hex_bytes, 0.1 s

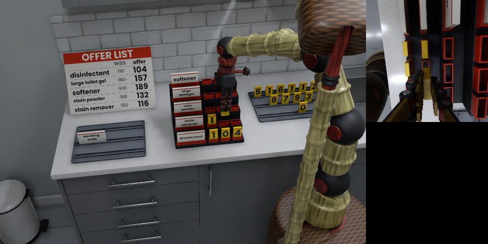R 146 973 1298, 0 100 1, -11 -1 99, 11. Base. Camera 1142, -2 63 78, 100 3 0

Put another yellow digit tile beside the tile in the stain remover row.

80B7F9830800800800FFB800800800
